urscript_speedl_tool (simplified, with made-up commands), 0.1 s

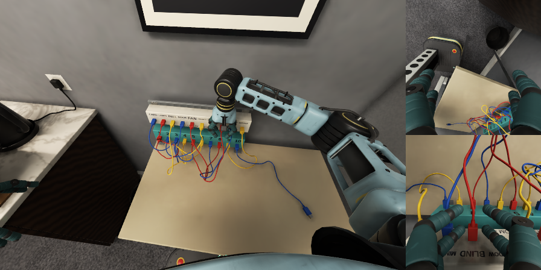R 76 466 399, 0 100 3, -100 0 10, 28, tips 19 -22 131, 19 22 131, -19 22 131, -19 -22 131. L -474 425 97, 25 96 9, -33 -1 94, 112, tips 19 66 131, 19 -66 131, -19 -66 131, -19 66 131. Base. Camera 1446, 0 77 63, 100 0 0

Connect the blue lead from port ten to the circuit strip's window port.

right: speedl(in_tool([0.015, 0.000, -0.019, 0.00, 0.00, 0.00]), a=5)
right: rq_move(194)
right: set_thumb([0.000, 0.000, 0.000])
right: set_index([0.000, 0.000, 0.000])
right: set_middle([0.000, 0.000, 0.000])
right: set_ring([0.000, 0.000, 0.000])
left: speedl(in_tool([0.000, 0.000, 0.000, 0.00, 0.00, 0.00]), a=5)
left: rq_move(0)
left: set_thumb([0.000, 0.000, 0.000])
left: set_index([0.000, 0.000, 0.000])
left: set_middle([0.000, 0.000, 0.000])
left: set_ring([0.000, 0.000, 0.000])
set_base([0.000, 0.000, 0.00])
